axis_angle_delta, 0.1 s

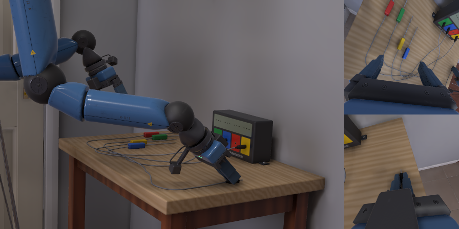R 533 -449 19, 72 -6 -70, -8 -100 0, 11. L 451 34 123, 41 -22 -88, 20 -92 33, 94. Base. Camera -309 -1465 384, 54 83 -16, 84 -54 5

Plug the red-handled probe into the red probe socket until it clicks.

right position: 0.4 0.5 1.4; rotation: 0.01 0.03 1.00 0.3; gripper: 0.0
left position: 0.0 0.0 0.0
base: 0.0 0.0 0.0
